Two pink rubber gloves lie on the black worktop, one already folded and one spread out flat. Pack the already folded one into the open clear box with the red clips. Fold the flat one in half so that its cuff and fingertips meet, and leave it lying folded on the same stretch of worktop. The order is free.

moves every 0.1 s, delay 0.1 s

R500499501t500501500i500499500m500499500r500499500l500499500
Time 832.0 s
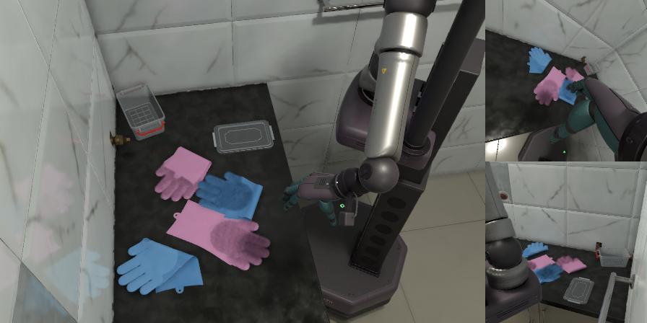C553 R538735389500600500409500541096t515488623i521606624m504606625r487607622l472604602e581632451

R496502503t500512501i500488501m500488500r500488500l500491505
R489507506t500512501i500486501l500492504
R477515512t500514501i500487500m500488500r500489500
R464523518t500513500i500488500m500488500r500488500l501489503
R452529523t500513500i500488500m500488500r500488500l500487502
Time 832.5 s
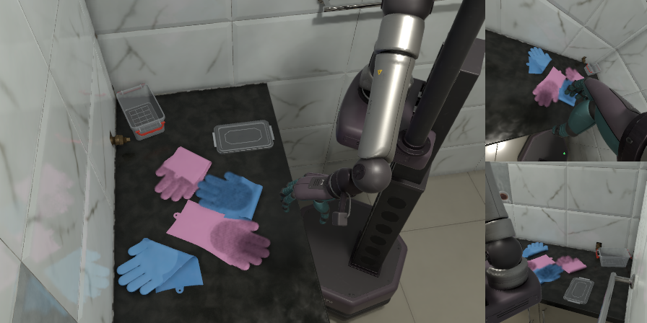C553 R532739392500600500409500541068t515505625i521587625m504590625r488590622l473591609e579633450

R445533526t500512500i500488500m500488500r500489500l500488501
R442535528500501500500t500510500i500495500m500489500r500489500
R441536528t500502500i500495500m500495500r500495500l500499499
R440537529t500502500m500496500r500495500l500498499
R440537528t500502500i500498500m500499500r500498500
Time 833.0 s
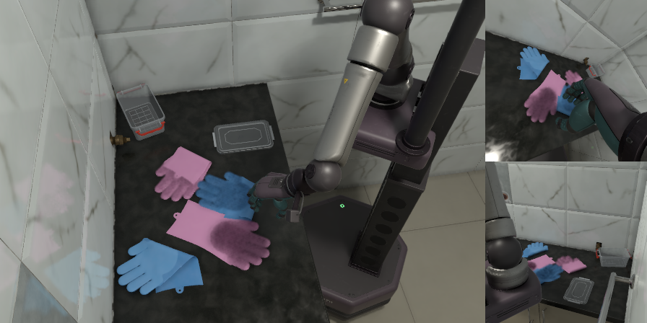C553 R509753402501600500409500542044t515517625i521575625m504576625r488576622l473578609e568638447

R440537528499501501500t501511498i500495499m500496499
R441537528t500504500i500497500m500498500
R441537528t500499500i500501500m500499500
R441537529
R441537528i500502500m500501500e458535499
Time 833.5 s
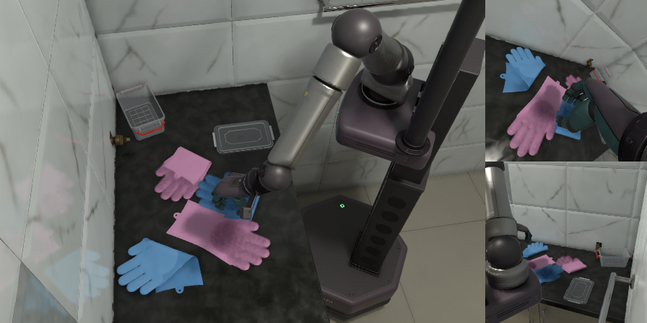C553 R485768413500600500409500542038t515521624i521574625m504573625r488575622l473577609e554649443

R441538528e457538502
R443540527t500499500
R446542526500501501500
R451544523
R457545521
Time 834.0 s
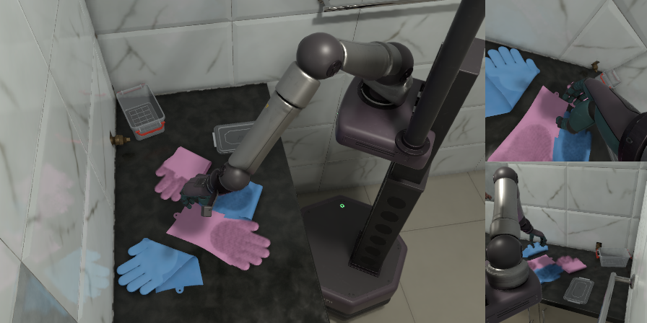C553 R462785423500600500410500543040t515520624i521574625m504574625r488575622l473577609e537665444

R465540517
R475532513
R485521508
R493511505
hold
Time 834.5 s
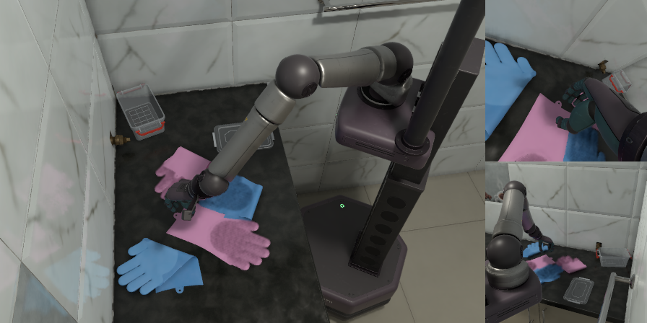C553 R451797427500600500410500543040t515520624i521574625m504574625r488575622l473577609e530677445

R500501501500500500500
hold
hold
R501500500
R501506501
R501515502
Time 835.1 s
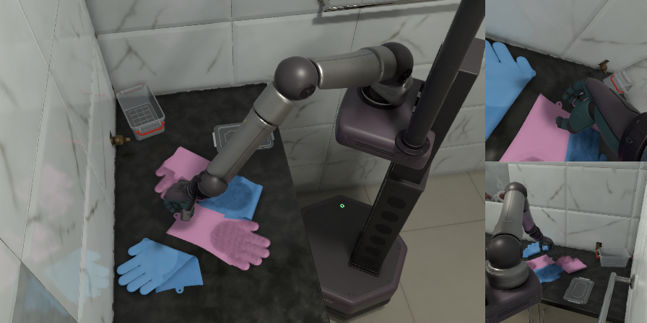C553 R451798428500600500410500543040t515520624i521574625m504574625r488575622l473577609e529679445

R500523503
R500527504
R500525503
R501522502
R502519501
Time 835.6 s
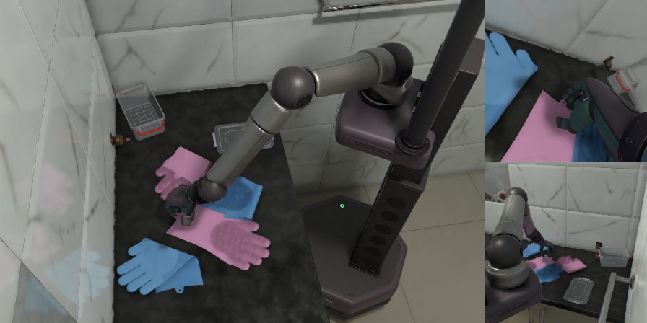C553 R450806429500600500410500543040t515520624i521574625m504574625r488575622l473577609e528686444

R501516501e496516500
R502511501
R502507501
R502507501
hold
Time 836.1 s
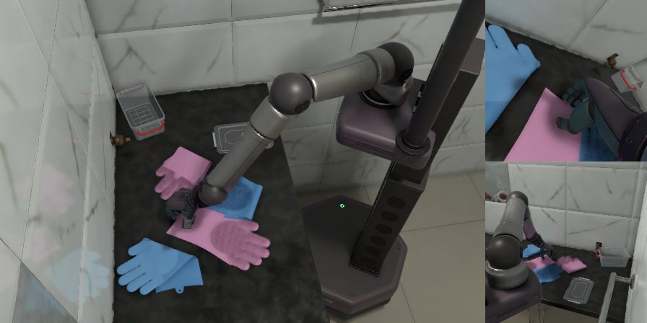C553 R450810429500600500410500543040t514519624i521574625m504574625r488575622l473577609e526690444

Rt501501501
Rt501503500i500499500r500494500l500494500
Rt502509499i500495500m500498500
R502504502t503521496i500489498m500494499
R502502502t504534490i499484496m500490498r500498500
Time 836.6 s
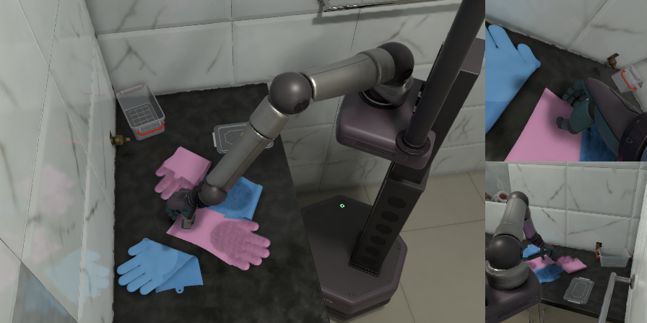C553 R450810428501600500410501543038t514520624i521571625m504574625r488570622l473572609e526690444

Rt505537487i499484495m500489497r500498500l500498500
R500501502t504528488i500487496m500491498r500495500l500495500
R502499501t502516493i500488497m500492499r500494500l500493500
Rt502517493m501493499r500495500
Rt502518492i499486496m501494499r500495500l500495500
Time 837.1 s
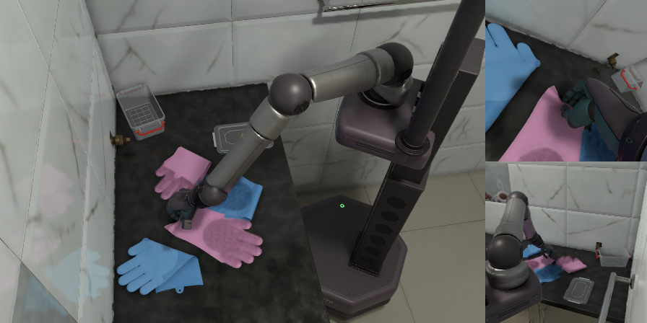C553 R450811429500600500410500543001t517544619i521560623m504560623r488563622l473564609e527690444

Rt502520490i499484494m500493498r500495500l500495500
Ri500483494m500493498r500496500
Rt503521489i500482494m500492498r500497500l500497500
Rt503522489r500498500l500498500
R502500500t502523488i499482493m500492497r500498500l500498500
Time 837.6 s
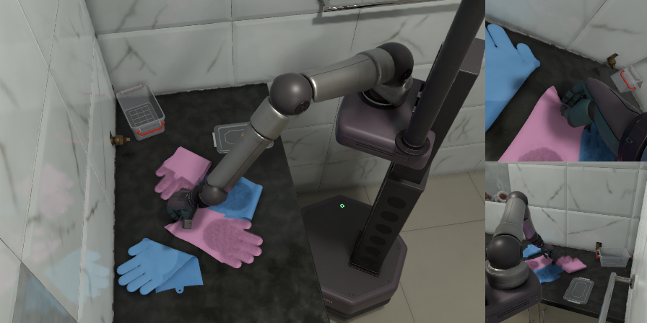C553 R450810429500600500410500543000t517544620i521559625m504558624r488556622l472558609e527690443

Rt502524488i499481493m501492497r500497500l500498500
Rt502524487l500498500
Rt502525487i499480492m501491497l500498500
Rr500498500l500498500
Rt502526486i497480492m500490496
Rl500498500
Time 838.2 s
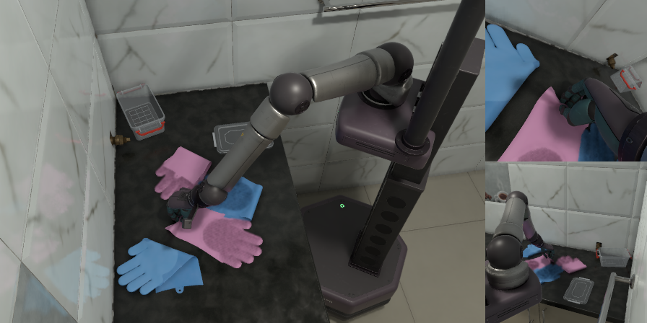C553 R450810429500600500410500543000t519544621i523559625m504555624r488553622l472555609e527689443

Rt501527486i496479491r500499500
R502501501i499478491m501491496r500499500
hold
Rt504527485m501491496r500499500l500499500
Ri499477490m500490495r500499500
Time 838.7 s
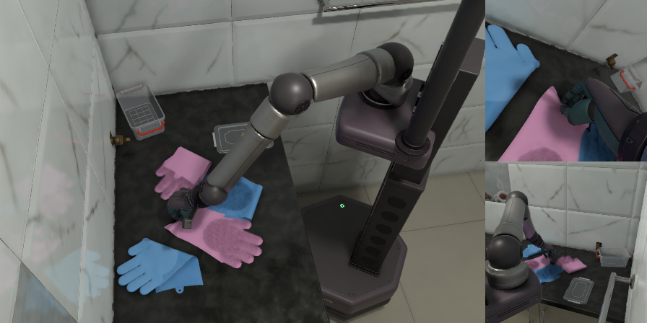C553 R450810429500600500410500543000t518544622i521559626m505555625r488552622l472554609e527689443

R502500500
R504494500
R506485499
R510472496
R515461493
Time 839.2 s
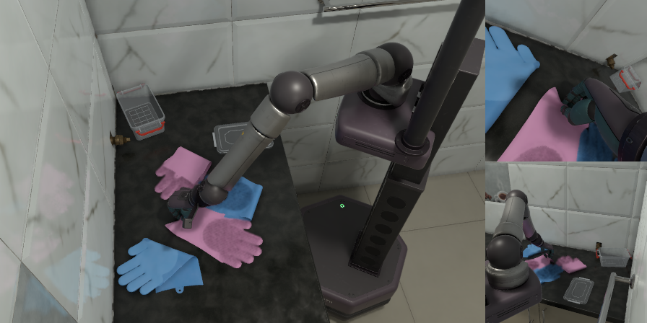C553 R451807428500600500410500543000t515545621i517559626m503555624r488551622l472553609e528686443

R523455489
R530455485
R537460481
R542468478e525467492
R539477480
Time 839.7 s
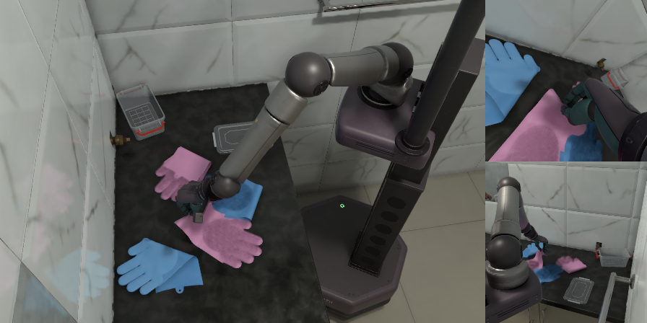C553 R463791422500600500410500543000t515545621i517559626m503555624r488551622l472553609e537670441

R533486483
R521492489
R512497494
R505498498
hold
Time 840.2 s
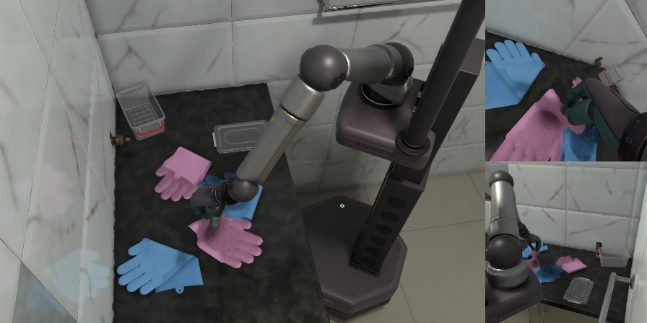C553 R471787417500600500410500543000t515545621i517559626m503555624r488551622l472553609e542665439

hold
hold
hold
R502499501
hold
R503498501
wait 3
R508501497
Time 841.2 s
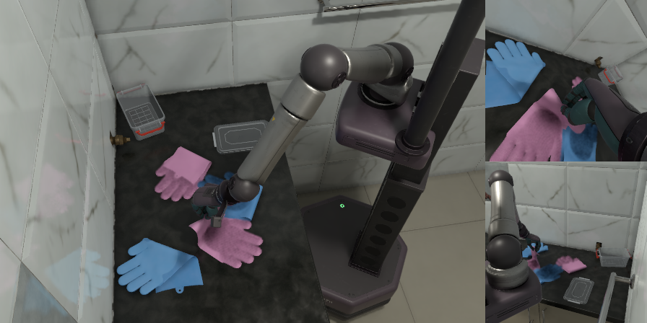C553 R471787417500600500410500543000t515545621i517559626m503555624r488551622l472553609e542665439

R516503493
R527506486
R536509481
R539514479
R538519481
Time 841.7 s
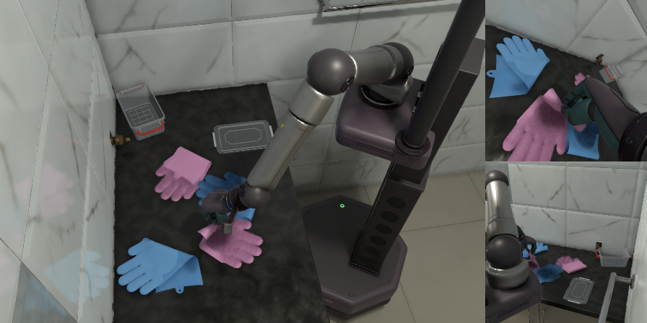C553 R481790412500600500410500543000t515545621i517559626m503555624r488551622l472553609e547665433

R534523483
R530526485
R525527488
R520526490
R516524493e502519488
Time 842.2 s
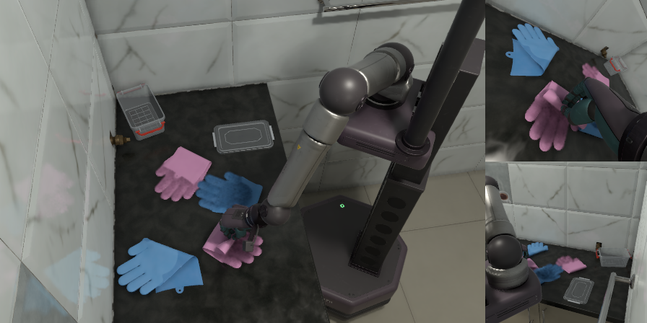C553 R492799406500600500410500543000t515545621i517559626m503555624r488551622l472553609e552670426

R512520494
R508513496
hold
R502502500
hold
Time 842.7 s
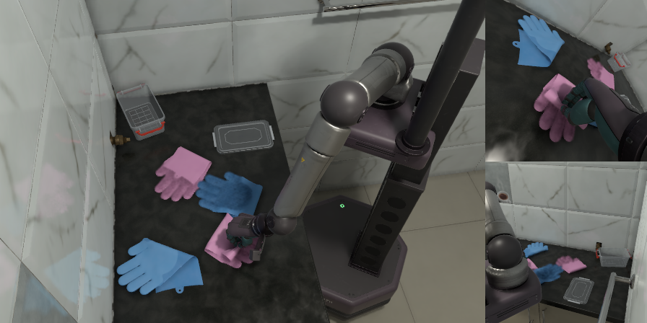C553 R495806404500600500410500543000t515545621i517559626m503555624r488551622l472553609e553676423

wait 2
R501498501t504524488i503479492m502493497r500501500l500501501
Rt502507496i503491496m501502499r499508500l499508501
R501497501t499487502i502505499m501511500r500513500l500514501
R501496501t497479503i500510500m500514501r500517500l500515500
Rt498477503i500511500m500513501r500511500
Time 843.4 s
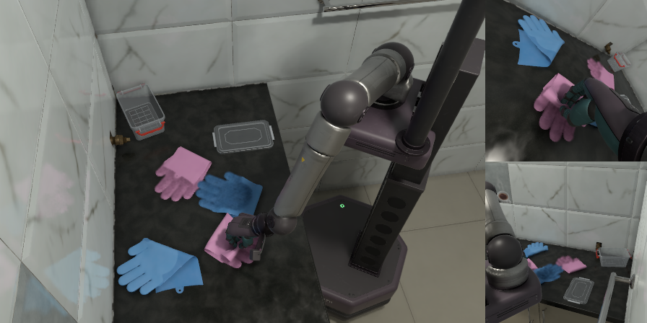C553 R495805404500600500410500543015t516534623i521564625m504565625r487564622l472566610e553675423

Rt499488501i500507500m500506500r500506500l501506499
Rt500497500i500502500m500501500
Rt500501500
Rl500501500
hold
